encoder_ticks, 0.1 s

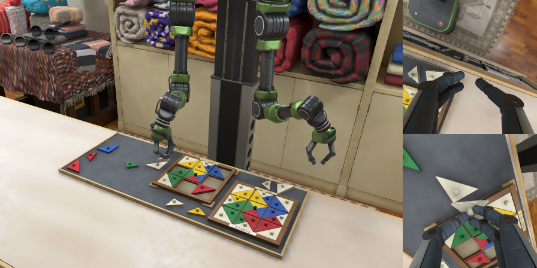R joints -24 10 101 -21 -88 -136, 511 -49 990, -14 8 -99, -91 38 16, 2, tips 0 -10 145, 12 13 147, -12 5 145. L joints 48 0 120 -33 -95 -132, 299 552 1038, 0 0 -100, -28 96 0, 20, tips 0 19 146, 12 -18 146, -12 -18 146. Torso joints 753. Base. Camera 1616 678 1809, -79 -40 -48, -46 89 3
1770,2160,3195,1805,1047,500,2,0,-10,145,12,13,147,-12,5,145,2592,2046,3414,1667,967,549,20,0,19,146,12,-18,146,-12,-18,146,753,0,0,2048

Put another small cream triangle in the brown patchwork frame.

1739,2184,3140,1914,1110,346,0,0,-7,144,12,7,145,-12,5,145,2592,2046,3414,1668,967,549,20,0,18,145,12,-19,146,-12,-19,146,753,0,0,2048
